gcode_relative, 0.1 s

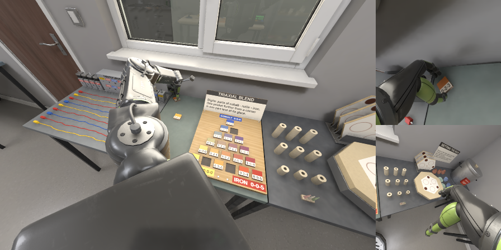R 448 -145 478, 0 0 -100, 100 0 0, 96, tips 15 -12 123, 21 106 124, 4 106 125, -13 107 122, -28 104 102. L 340 793 39, 0 2 -100, -19 -98 -2, 51, tips 15 -14 124, 24 -80 126, 7 -80 125, -10 -40 66, -22 -40 59. Base. Head 63 49. Camera 58 72 598, 30 58 -75, 89 -46 0

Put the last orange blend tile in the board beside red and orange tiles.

T2 G91 G1 X0.0 Y0.0 Z0.0 A0.0 B0.0 C0.0 S51.3
